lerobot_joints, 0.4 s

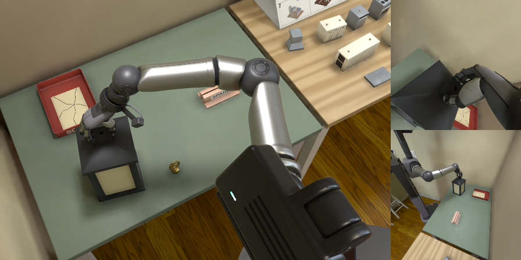R joints 125 80 55 99 -76 -53 -14, 504 -321 1052, -1 1 -100, 89 46 -1, 34, tips 13 16 104, 18 63 105, 3 63 105, -11 63 102. Torso joints 836. Base. Camera 155 174 2002, 11 -50 -86, -98 -19 -1
{"j1.pos": 124.6, "j2.pos": 80.5, "j3.pos": 55.0, "j4.pos": 98.6, "j5.pos": -75.7, "j6.pos": -52.7, "j7.pos": -14.4, "grip.pos": 42, "thumb_x.pos": 12.5, "thumb_y.pos": 16.0, "thumb_z.pos": 104.4, "index_x.pos": 18.1, "index_y.pos": 62.7, "index_z.pos": 105.5, "middle_x.pos": 3.0, "middle_y.pos": 62.9, "middle_z.pos": 105.3, "ring_x.pos": -10.7, "ring_y.pos": 62.9, "ring_z.pos": 102.1, "t1.pos": 836.1, "forward.pos": 0.0, "left.pos": 0.0, "turn_left.pos": 0.0}

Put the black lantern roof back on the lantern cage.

{"j1.pos": 122.9, "j2.pos": 80.6, "j3.pos": 53.6, "j4.pos": 98.9, "j5.pos": -76.2, "j6.pos": -49.6, "j7.pos": -14.8, "grip.pos": 24, "thumb_x.pos": 13.3, "thumb_y.pos": 44.0, "thumb_z.pos": 95.4, "index_x.pos": 17.2, "index_y.pos": 45.2, "index_z.pos": 101.3, "middle_x.pos": 3.3, "middle_y.pos": 54.3, "middle_z.pos": 103.1, "ring_x.pos": -10.4, "ring_y.pos": 59.5, "ring_z.pos": 101.5, "t1.pos": 836.2, "forward.pos": -0.1, "left.pos": 0.0, "turn_left.pos": 0.0}
